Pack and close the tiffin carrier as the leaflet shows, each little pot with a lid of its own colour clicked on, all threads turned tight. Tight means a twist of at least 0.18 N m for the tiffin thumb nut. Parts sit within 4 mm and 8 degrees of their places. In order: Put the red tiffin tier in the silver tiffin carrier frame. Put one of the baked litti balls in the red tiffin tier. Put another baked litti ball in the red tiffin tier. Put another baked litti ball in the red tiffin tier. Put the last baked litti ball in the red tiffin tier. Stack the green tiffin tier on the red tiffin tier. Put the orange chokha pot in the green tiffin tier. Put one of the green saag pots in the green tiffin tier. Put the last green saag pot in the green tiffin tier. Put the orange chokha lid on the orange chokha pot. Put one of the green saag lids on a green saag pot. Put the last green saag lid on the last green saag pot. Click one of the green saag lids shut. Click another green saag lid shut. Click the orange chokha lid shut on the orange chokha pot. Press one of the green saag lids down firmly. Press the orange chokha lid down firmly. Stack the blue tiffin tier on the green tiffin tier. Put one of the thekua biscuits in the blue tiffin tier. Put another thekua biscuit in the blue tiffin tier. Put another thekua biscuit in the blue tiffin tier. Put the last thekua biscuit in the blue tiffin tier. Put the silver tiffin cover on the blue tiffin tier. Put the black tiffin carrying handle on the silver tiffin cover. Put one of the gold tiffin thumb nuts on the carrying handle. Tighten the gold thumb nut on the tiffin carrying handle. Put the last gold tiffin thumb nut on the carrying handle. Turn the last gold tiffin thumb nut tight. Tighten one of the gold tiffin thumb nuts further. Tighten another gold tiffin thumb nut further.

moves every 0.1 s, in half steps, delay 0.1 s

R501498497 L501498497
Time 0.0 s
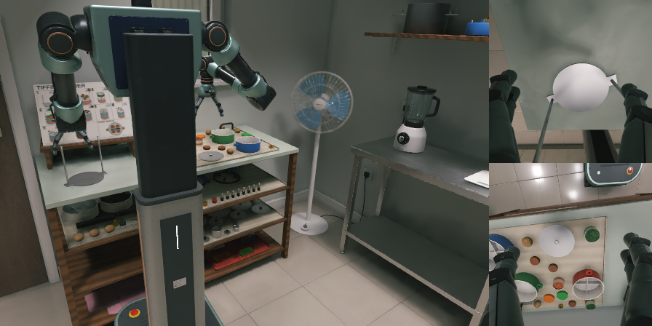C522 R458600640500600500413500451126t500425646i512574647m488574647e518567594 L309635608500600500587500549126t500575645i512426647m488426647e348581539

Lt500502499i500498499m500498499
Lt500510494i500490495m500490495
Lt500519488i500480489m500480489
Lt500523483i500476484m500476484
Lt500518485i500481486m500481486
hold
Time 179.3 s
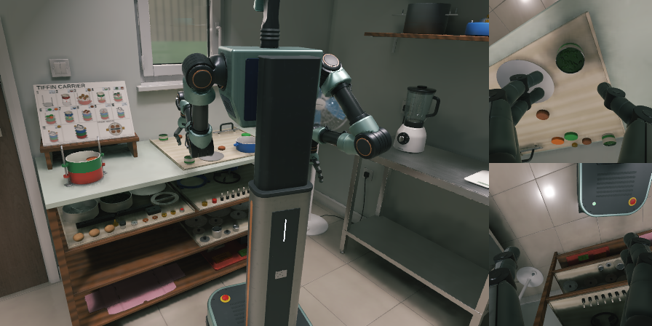C522 R575664595500600500405500468126t500425646i512574647m488574647e614593527 L434638645498598521400500493068t500543645i512458647m488458646e459612564

R500518500e507528503 L499516498e499528505
hold
hold
L501498497
hold
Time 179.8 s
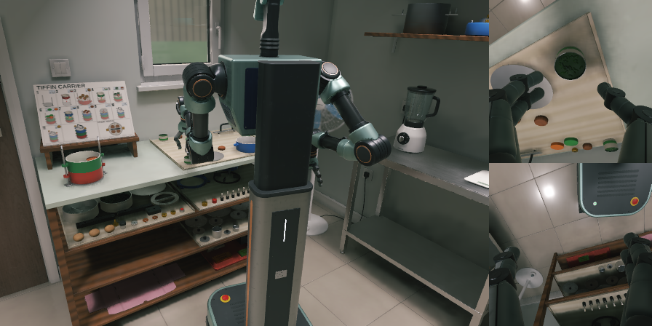C522 R575668595500600500405500468126t500425646i512574647m488574647e615599527 L434642645498598521400500493068t500543645i512458647m488458646e459618565

hold
L501528497503500501500
L500558496507502500500
L499564494
L500554496
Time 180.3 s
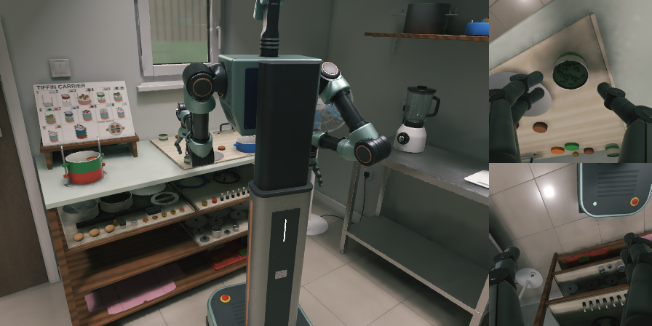C522 R575669595500600500405500468126t500425646i512574647m488574647e615599527 L434650645499597523400500494068t500543645i512458647m488458646e459619561

L501534497
hold
R501498497
hold
hold
L498500501
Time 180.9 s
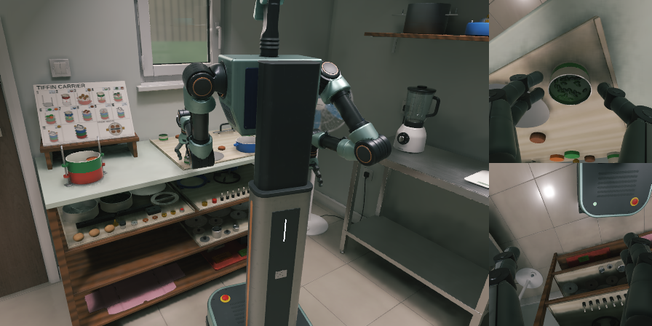C522 R575668595500600500405500468126t500425646i512574647m488574647e615599527 L434656644498597524400500494068t500543645i512458647m488458646e460620558

L498500504
hold
hold
hold
Lt500491500i500508500m500508500
Lt500488500i500512500m500512500
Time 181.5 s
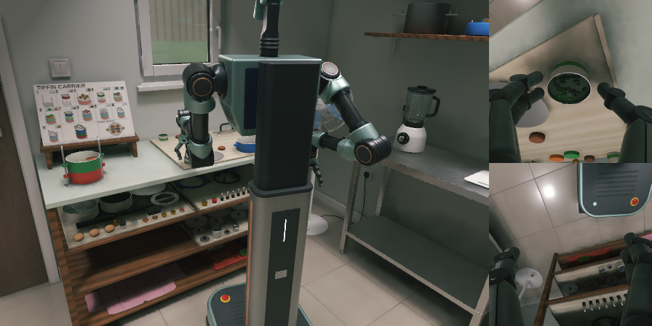C522 R575668595500600500405500468126t500425646i512574647m488574647e615599527 L434657645498597524400500494066t500542645i512459647m488459646e459620559

Lt500496500i500503500m500503500
Lt500494499i500505499m500505499
Lt500486497i500511498m500511498
Lt500477494i500518496m500518496
Lt500479494i500517496
Lt500478494i500518496m500517497
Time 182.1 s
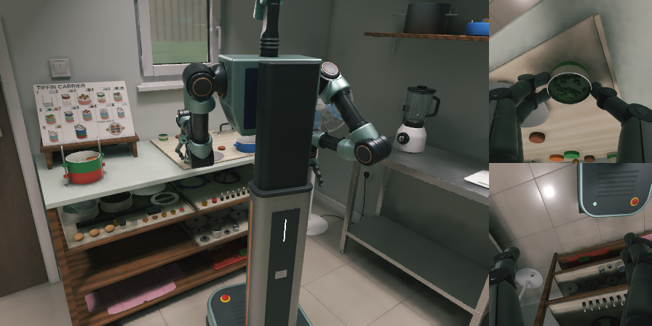C522 R575668595500600500405500468126t500425646i512574647m488574647e615599527 L434657645498597524400500494046t500532645i512468646m488469646e459620559

L501486497
L501462497
L507440503500504500500t500479494
L516430511500512500500t500480494i500517496m500516496
L515442510500512500500
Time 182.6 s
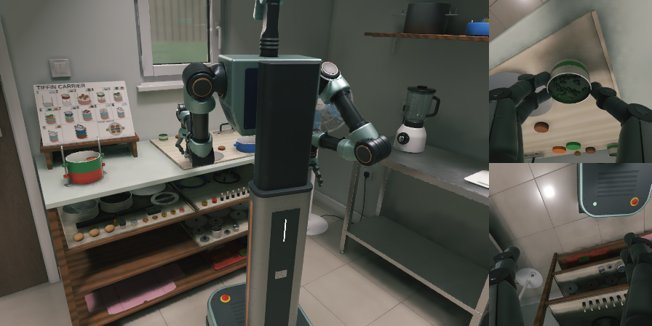C522 R575668595500600500405500468126t500425646i512574647m488574647e615599527 L435648646499597524400500496046t500531645i512468646m488469646e459619561

L505464504t500481495i500516497m500515497
L478482487500486500500
L444484466500460500500
L420484448500438500500t500482495
L402482438500426500500
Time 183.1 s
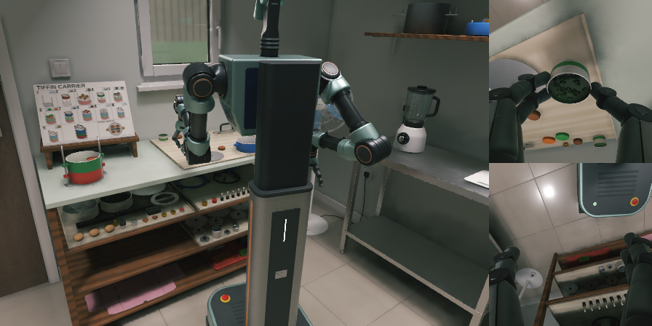C522 R575669595500600500405500468126t500425646i512574647m488574647e615599527 L428640642495597523402500480046t500531645i512468646m488469646e456619563

L394482433500420500500
L391480432500416500500
L391480432500416500500
L391482432500416500500
L391482432500416500500
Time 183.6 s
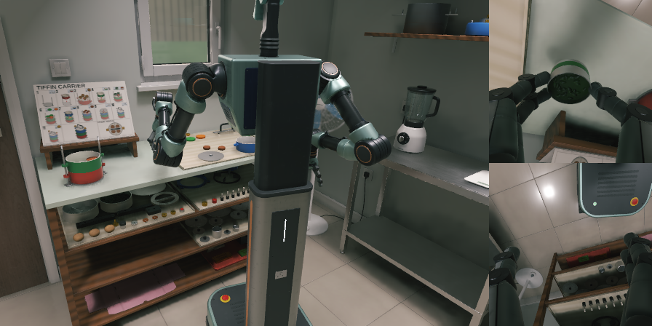C522 R574668595500600500405500468126t500425646i512574647m488574647e615599527 L399635625480597513442500418046t500532645i512468647m488469646e429616549

L392482434500418500500
L392482434500418500500
L393482436500418500500
L391482435500416500500
L392482437501418502500
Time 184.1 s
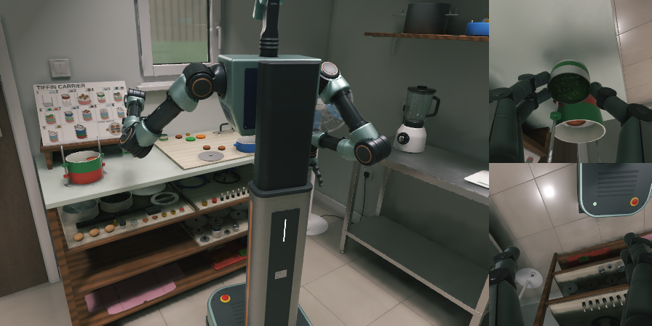C522 R574668595500600500405500468126t500425646i512574647m488574647e615599527 L366631605478597494524499403046t500532645i512468647m488469646e402597536

L387482437501416502500
L387484440500416500500
L393486448500422500500t500483496i500515497m500514497
L403488456499430503500
L410492463499438503500
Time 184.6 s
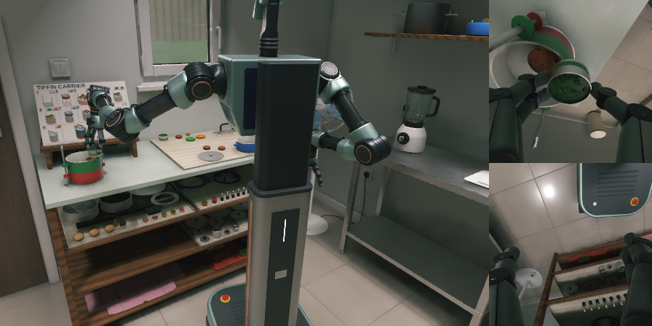C522 R574668595500600500405500468126t500425646i512574647m488574647e615599527 L338628590487597481581499441046t500532645i512468647m488469646e394586538

L429498480499452503500
L449500493499468503500
L475500501499486503500i500514497
hold
hold
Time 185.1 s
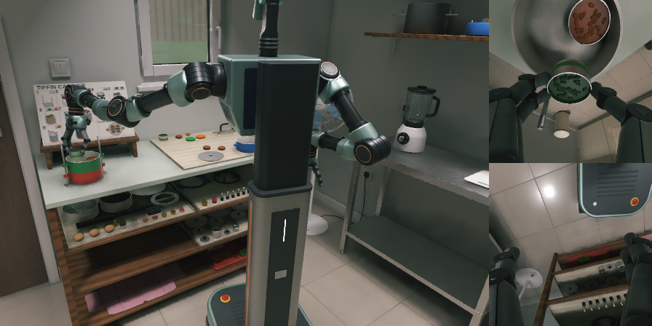C522 R574668595500600500405500468126t500425646i512574647m488574647e615599527 L324628586494597478596499471046t500532645i512468647m488469646e392577553

L504496500
L505496501
L506492506503500501500
L506494510
R502500499 L506510506
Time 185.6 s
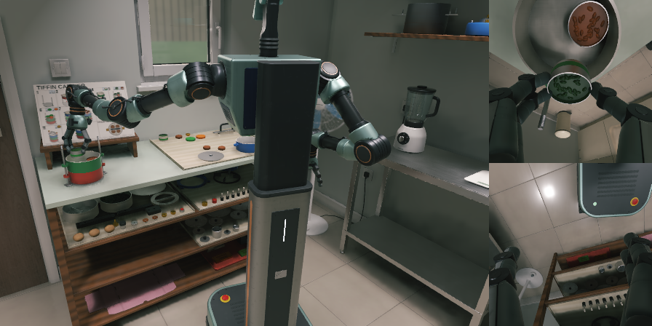C522 R574668595500600500405500468126t500425646i512574647m488574647e615599527 L324627588493597479595500470046t500532645i512468647m488469646e392577553

L505530501
L502546496
L501550497
L502546496
L503536498
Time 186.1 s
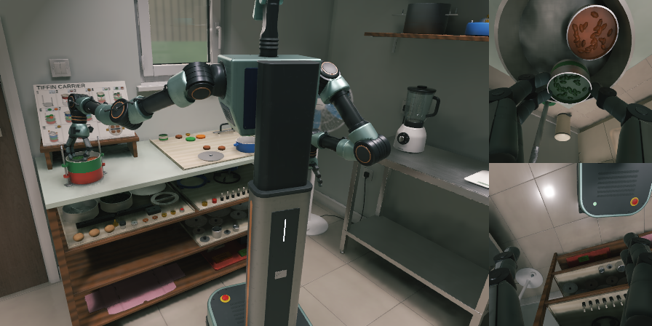C522 R574668595500600500405500468126t500425646i512574647m488574647e614599527 L324638588493597479595500470046t500532645i512468647m488469646e393579554

L503518498
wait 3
L502496499
hold
L502496499
L501496497
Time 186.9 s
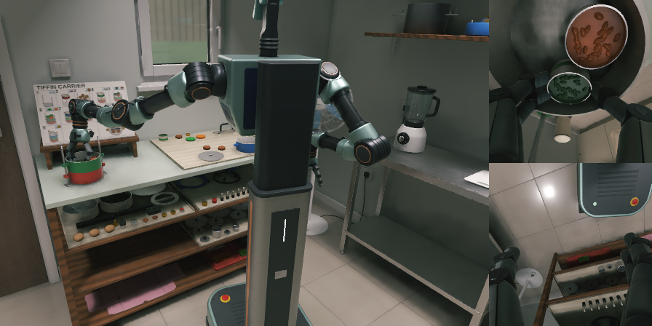C522 R574668595500600500405500468126t500425646i512574647m488574647e614599527 L324642588493597479595500470046t500532645i512468647m488469646e394580555

hold
hold
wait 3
L504494500
hold
hold
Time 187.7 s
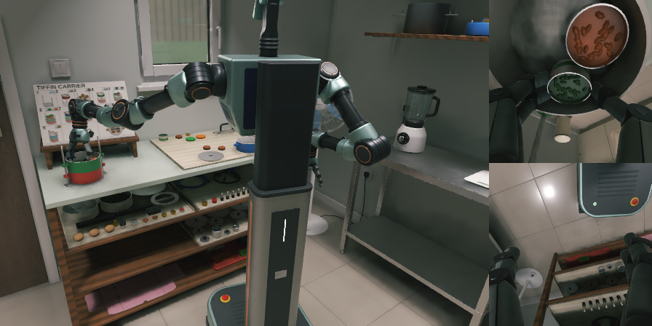C522 R574668595500600500405500468126t500425646i512574647m488574647e614599527 L324642588493597479595500470046t500532645i512468647m488469646e394580555

hold
Lt500488497i500510498m500510498
Lt500497500i500503500m500503500
Lt500501500i500499500m500499500
Lt500502500i500498500m500498500
Lt500503500i500496500m500496500
hold
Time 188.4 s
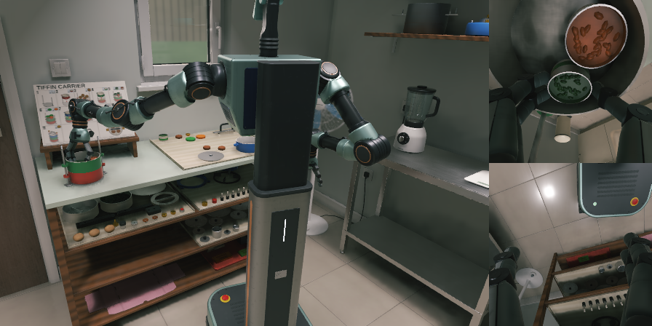C522 R574668595500600500405500468126t500425646i512574647m488574647e614599527 L324642587493597479595500470050t500534645i512466647m488467647e394580555

Li500498500
hold
L503492498
L503472498t500502500
L503450498500502500500
L506432499502506499500t500501500
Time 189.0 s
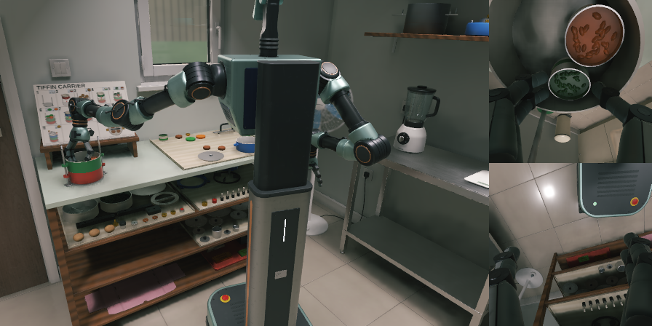C522 R574668595500600500405500468126t500425646i512574647m488574647e614599527 L325640588493597479595500470055t500536645i512464647m488465647e394580554

L512428500502514499500
L522442498502534496500
L535468500504554495500
L544490504504570495500
L549502508504582495500
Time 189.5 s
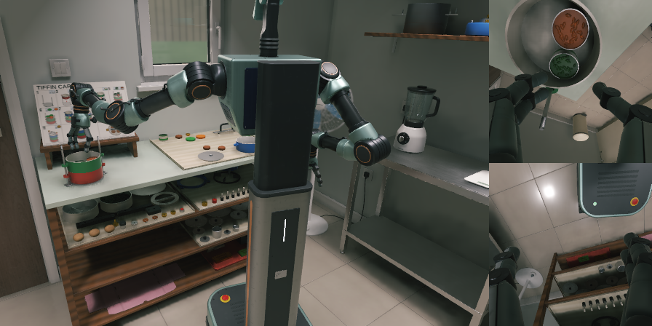C522 R574668595500600500405500468126t500425646i512574647m488574647e614599527 L329625588490598483585500447056t500537645i512464647m488464647e391580543

L550506514503586498500m500499500
L551508518503588501500
L546508521501586502500
L541506522501578502500
L532504518499558503500
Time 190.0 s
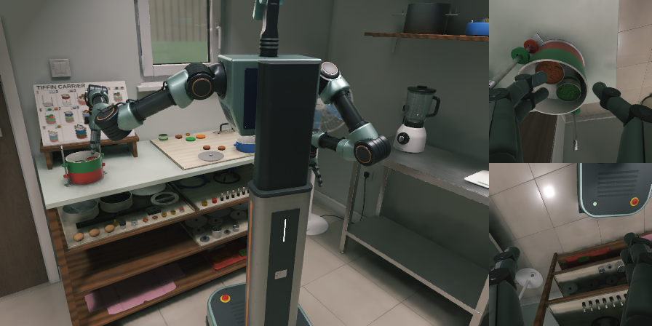C522 R574668595500600500405500468126t500425646i512574647m488574647e614599527 L342627593481598498514500401056t500537645i512464647m488464647e391579524

L522504513499538503500
L511502507501520502500
hold
hold
hold
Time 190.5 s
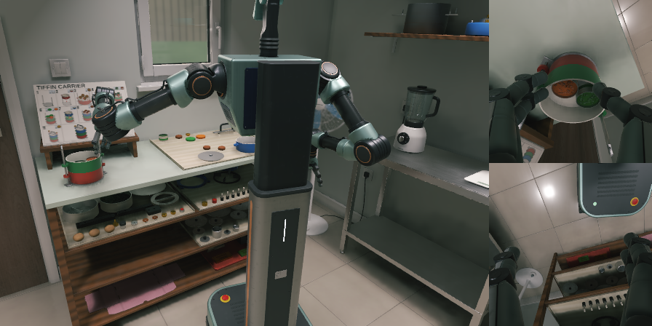C522 R574668595500600500405500468126t500425646i512574647m488574647e614599527 L346628596479598503489500401056t500537645i512464647m488464647e391579522

hold
B501500499
L502496499 B504501491
B509502478
B516504464
B522505452
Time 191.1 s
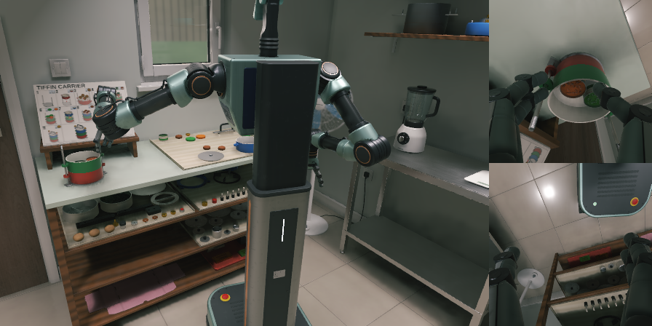C522 R575668595500600500404500471126t500425646i512574647m488574647e613599526 L347628602479598504486501401056t500537645i512464647m488464647e389579528

B527505442
B531505433
B533506428
B533506427
B532506428
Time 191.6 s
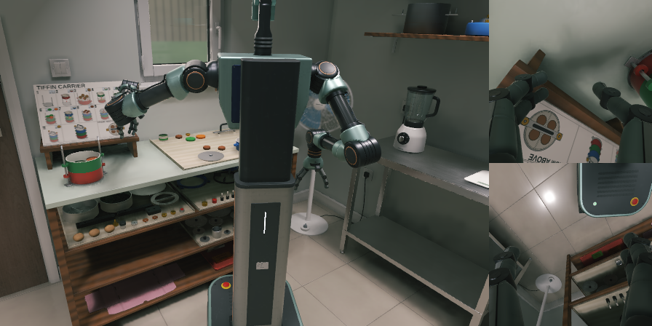C522 R580668596500600500400500493126t500425646i512574647m488574647e602599520 L360628654481598508464500407056t500537645i512464647m488464647e384579572

B529505434
B526505440
B523504449
B517503463
B511502475
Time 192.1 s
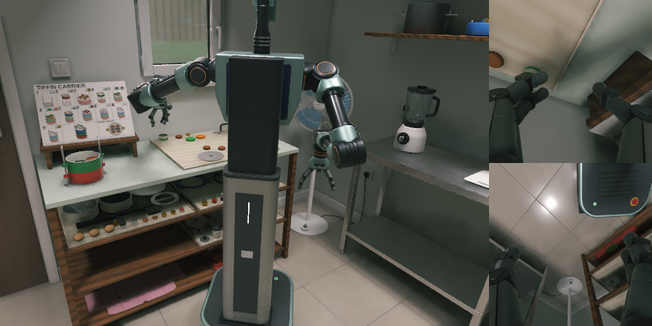C522 R586669595500600500401500517126t500425646i512574647m488574647e590599516 L386628704483598512443500418056t500537645i512464647m488464647e390579618

hold
hold
hold
hold
hold
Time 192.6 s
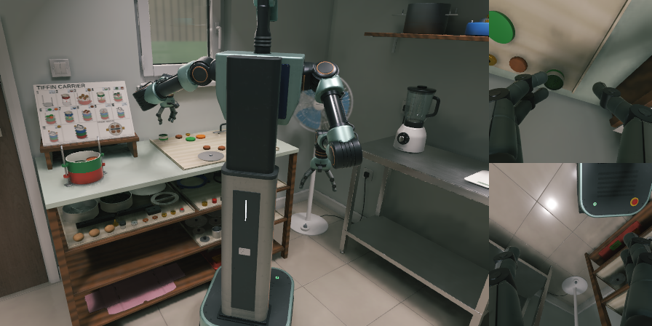C522 R588668594500600500402500521126t500425646i512574647m488574647e587599515 L392628712484598513440500420056t500537645i512464647m488464647e392579626

hold
hold
hold
hold
L489512521t500506500i500494500m500494500
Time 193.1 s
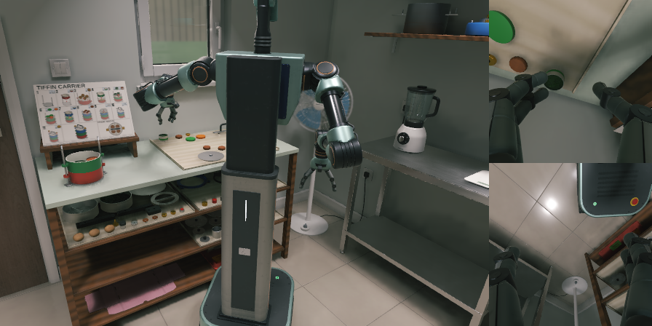C522 R588668594500600500402500521126t500425646i512574647m488574647e587599515 L392628712484598513440500420056t500537645i512464647m488464647e392579626

L478528544
L470542563500498500500
L465548573
L469546565
L475536552
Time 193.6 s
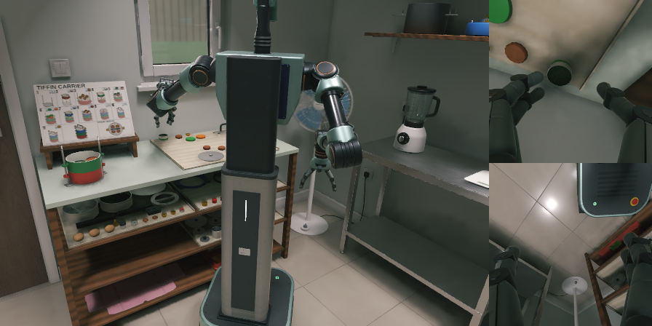C522 R588668594500600500402500521126t500425646i512574647m488574647e587599515 L385637725485598512441501420067t500543645i512458647m488458647e406588639

L485520533
L493506511
L497498499
hold
hold
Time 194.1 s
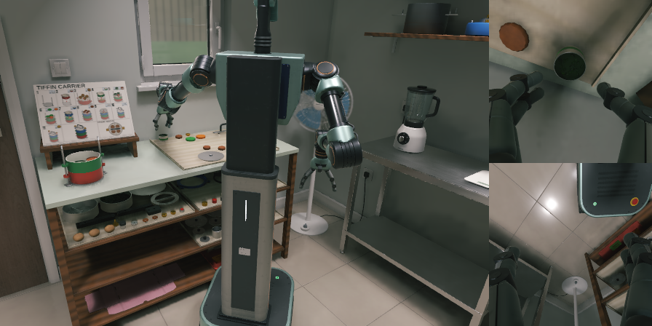C522 R588668594500600500402500521126t500425646i512574647m488574647e587599515 L382642732484598512440500420068t500543645i512458647m488458647e413587649

L502516499
L502544499
L502560499
L502558499
L501540497501500502500
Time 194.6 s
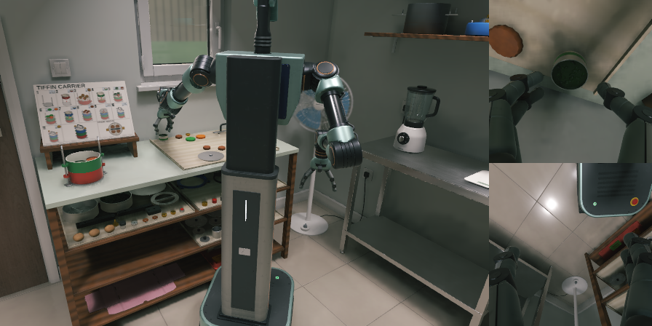C522 R588668594500600500402500521126t500425646i512574647m488574647e587599515 L382651733484598512440500420068t500543645i512458647m488458647e416588650

hold
hold
hold
hold
hold
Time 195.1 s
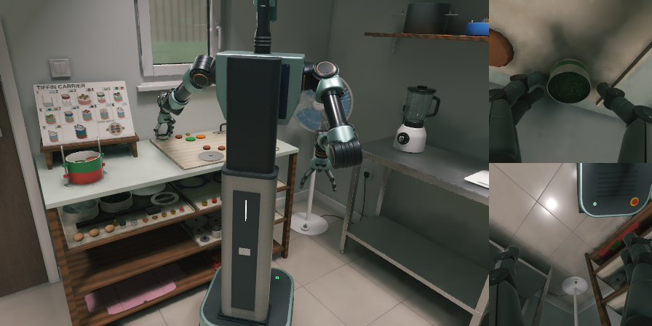C522 R588668594500600500402500521126t500425646i512574647m488574647e587599515 L382656732483598513440500420068t500543645i512458647m488458647e417589650

L500498500
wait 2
Lt500499500i500501500m500501500
Lt500491500i500509500m500509500
Lt500488500i500512500m500512500
Lt500499500i500501500m500501500
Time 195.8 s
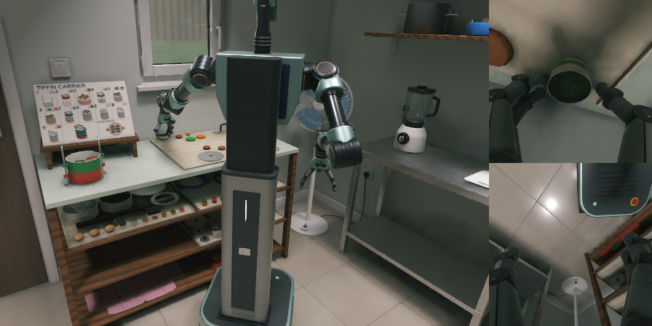C522 R588668594500600500402500521126t500425646i512574647m488574647e587599515 L382656733483598513440500420055t500536646i512464647m488465647e418589651

Lt500493499i500506499m500506499
Lt500484497i500512498m500512498
Lt500475493i500519496m500519496
Li500518496
Lt500478493i500519495m500516496
L501484497t500480495i500518496m500515497
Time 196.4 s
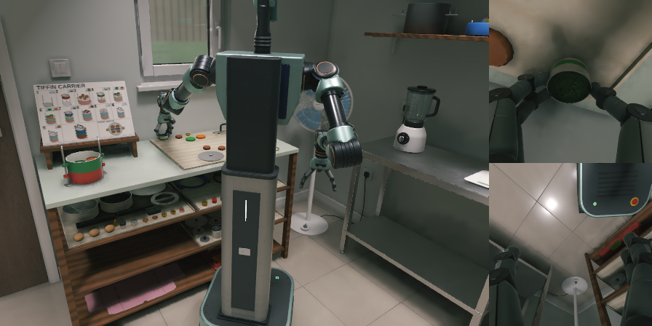C522 R588668594500600500402500521126t500425646i512574647m488574647e587599515 L382656733483598513440500420046t500531645i512467646m488469646e418589651

L502462496t500482495i500517496
L508434493500510500500m500514497
L520412486500522500500t500483496i500516497
L529400478500532500500m500513498
L536394474500538500500i500515497m500512498
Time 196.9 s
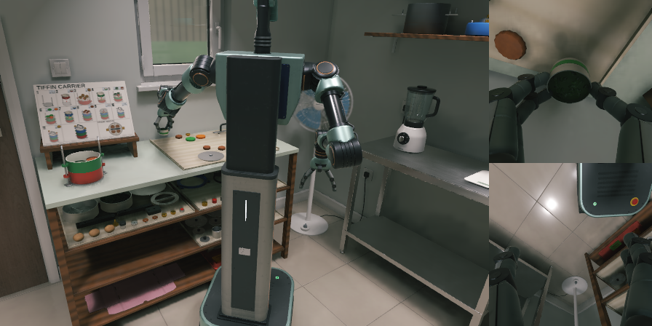C522 R588668594500600500402500521126t500425646i512574647m488574647e587599515 L384644732484598514434500425046t500531645i512467646m488469646e412589646

L537390473499544498500t500483496
L540392473497546499500t500484496i500514497m500511497
L540394473499544498500t500485496i500513497
L540398473499544498500m500510498
L532418476500538500500
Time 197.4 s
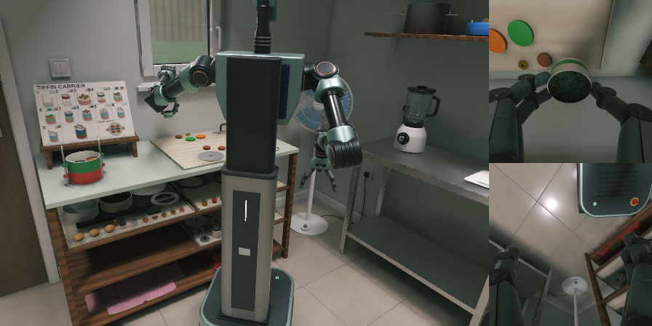C522 R588668594500600500402500521126t500425646i512574647m488574647e587599515 L394616725490598519410500456046t500532645i512468647m488470646e400581638

L525438483500528500500
L514462489499516498500
L507484496
hold
hold
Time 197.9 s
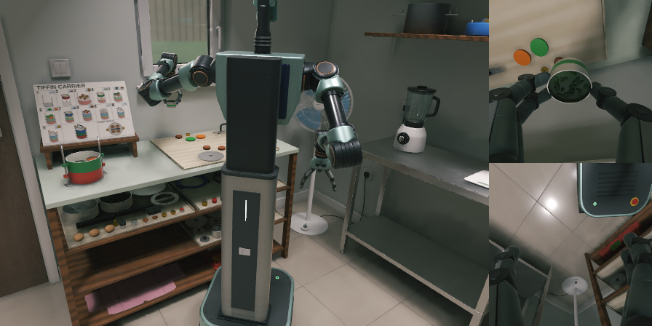C522 R588668594500600500402500521126t500425646i512574647m488574647e587599515 L399602721495598521403500477046t500532645i512468647m488470646e396575636

hold
B498501504
B492504515
B484508529
B476512542
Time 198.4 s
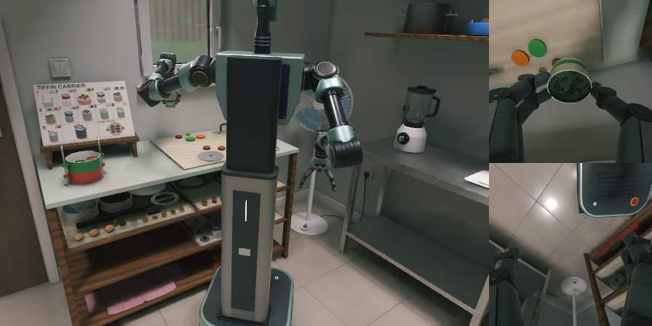C522 R587669595500600500402500520126t500425646i512574647m488574647e587599516 L396602719494598520403500475046t500532645i512468647m488470646e393575633

B469516553
B464518562
B460519570
B458519574
B459519572
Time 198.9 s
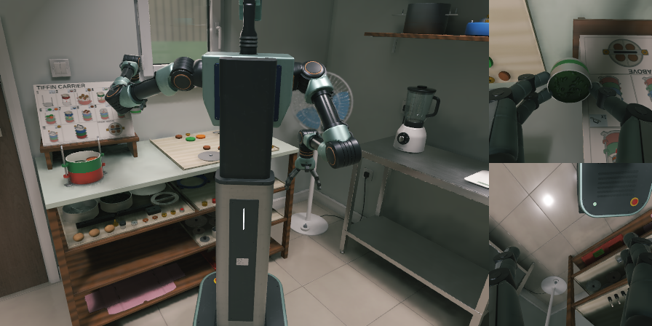C522 R568668593500600500400500499126t500425646i512574647m488574647e586599516 L355602675490598519411500455046t500532645i512468647m488470646e371575590

B461519570
B464517564
B470514553
B476512543
B484508530
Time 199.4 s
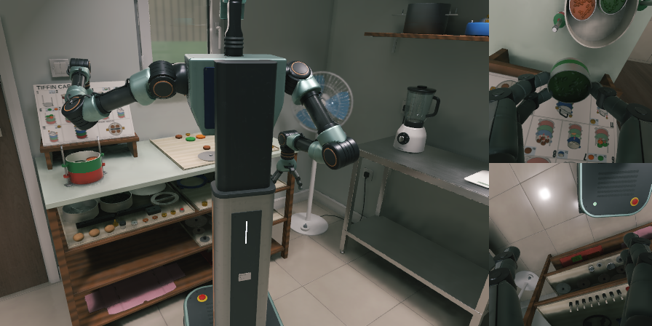C522 R548668587500600500403500474126t500425646i512574647m488574647e584599517 L322602613486598516424500435046t500532645i512468647m488470646e358575536

B492504515
hold
hold
hold
hold
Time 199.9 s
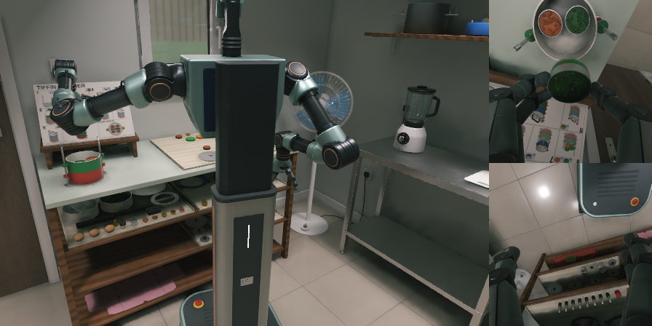C522 R544669586500600500405500469126t500425646i512574647m488574647e584599518 L317602599485598515428500430046t500532645i512468647m488470646e357575524

hold
hold
hold
hold
L507522503
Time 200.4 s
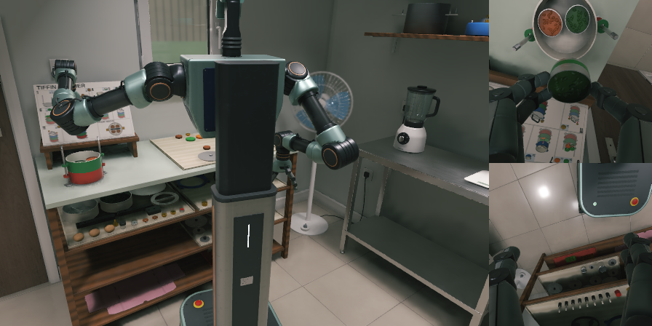C522 R544668585500600500405500469126t500425646i512574647m488574647e583599517 L317602599485598515428500430046t500532645i512468647m488470646e357575524

L508552505
L508580505
L507590503501500502500
L507582503
L504564500
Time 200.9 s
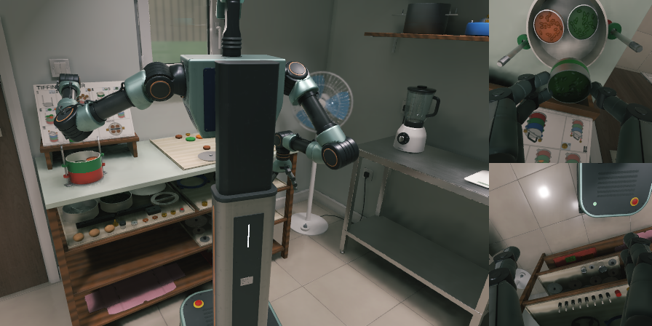C522 R544668585500600500405500469126t500425646i512574647m488574647e583599517 L318618600485598515428500430046t500532645i512468647m488470646e360581522

L503548498
L502542499
L502544499
L500546500
L501544502
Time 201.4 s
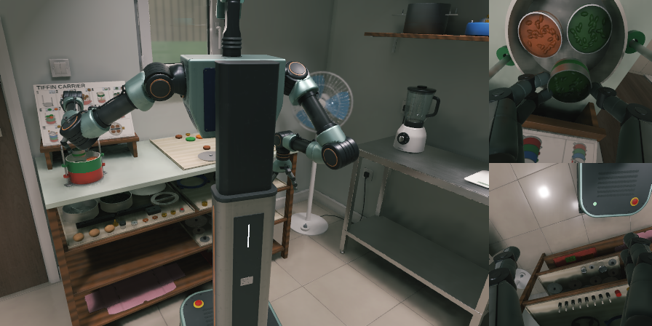C522 R544668585500600500405500469126t500425646i512574647m488574647e583599517 L318635601485598515428500430046t500532645i512468647m488470646e364589522

L502536499
L502520499
L502504499
hold
hold
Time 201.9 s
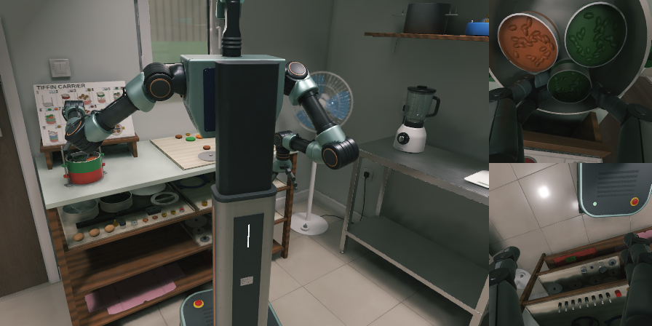C522 R544668585500600500405500469126t500425646i512574647m488574647e583599517 L318642601485598515428500430046t500532645i512468647m488470646e366591523

hold
Lt500489497i500510498m500508498
Lt500496500i500503500m500503500
Lt500501500i500499500m500499500
Lt500502500i500498500m500498500
Lt500503500i500497500m500496500
Li500496500m500496500
Lt500503500i500497500m500495500
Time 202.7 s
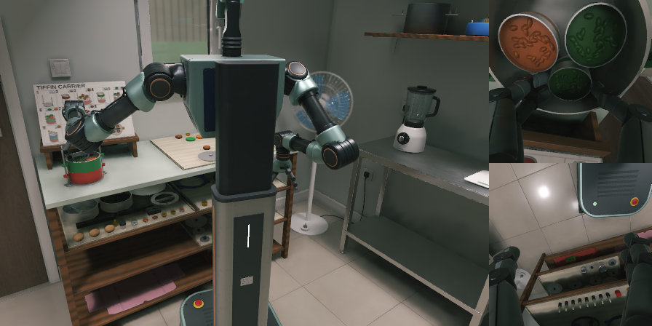C522 R544668585500600500405500469126t500425646i512574647m488574647e583599517 L318642601485598516428500430050t500534646i512466647m488469647e366591523

Li500499500
Lm500495500
Lt500503500
L502494499m500495500
L502474499
L500452500m500496500
